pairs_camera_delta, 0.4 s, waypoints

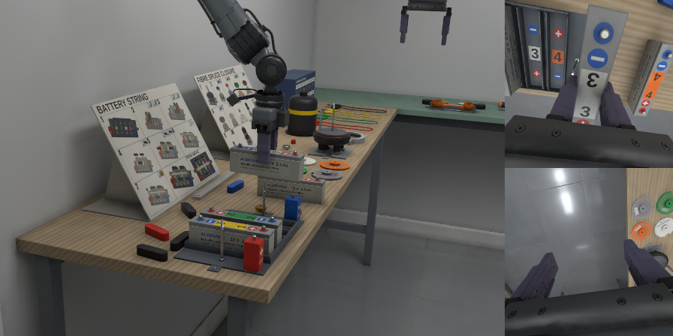R 453 -341 1525, -3 96 28, -94 -13 32, 94. L 35 -28 1377, -3 96 29, 37 -25 89, 34. Base. Camera 516, 3 -96 -29

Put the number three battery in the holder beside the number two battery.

R: position x=+0 y=+0 z=+0 | L: position x=-39 y=+49 z=-114 rotation rx=-0.1 ry=-1.8 rz=-0.7 grip=-10 | base forward=+0 left=+0 turn_left=+0.0
